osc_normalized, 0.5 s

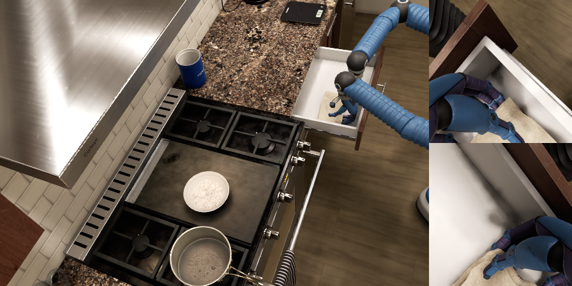R 581 -551 801, 46 -36 -82, -58 58 -58, 0, tips 15 34 144, 24 49 142, 6 49 144, -11 43 138. L 681 -446 807, 32 -38 -87, 61 -62 49, 42, tips 15 -13 144, 23 -70 142, 6 -70 142, -11 -71 138. Camera 1418 565 2310, -9 -61 -79, -92 36 -17

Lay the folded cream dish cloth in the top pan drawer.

[0.000, 0.000, 0.000, 0.000, 0.000, 0.000, 1.00, 0.000, 0.000, 0.000, 0.000, 0.000, 0.000, 0.000, 0.000, 0.000, 0.000, 0.000, 0.000, -0.005, 0.005, 0.011, 0.035, 0.036, 0.000, 0.11, -0.001, 0.026, -0.005, 0.000, -0.024, 0.000, 0.000, -0.029, 0.000, 0.000, -0.022, 0.001]
